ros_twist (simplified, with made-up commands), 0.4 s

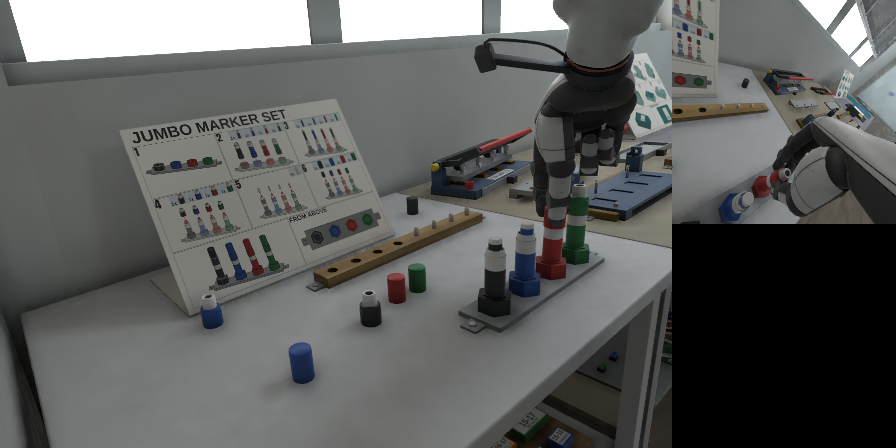R 485 44 961, 1 0 -100, 73 -69 0, 16, tips 22 48 176, 34 84 178, 9 87 177, -14 61 79, -31 59 72. Base. Camera 60 553 1167, 87 -37 -32, -42 -90 -10

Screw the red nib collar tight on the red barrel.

twist: {linear: {x: 0.007, y: 0.000, z: -0.001}, angular: {x: 0.00, y: -0.01, z: -1.94}}
gripper: {position: 0.001}
thumb: {thumb_x: 0.000, thumb_y: 0.000, thumb_z: 0.000}
index: {index_x: 0.000, index_y: 0.000, index_z: 0.000}
middle: {middle_x: 0.000, middle_y: 0.000, middle_z: 0.000}
ring: {ring_x: 0.000, ring_y: 0.000, ring_z: 0.000}
little: {little_x: 0.000, little_y: 0.000, little_z: 0.000}
cmd_vel: {linear: {x: 0.000, y: 0.000}, angular: {z: 0.000}}
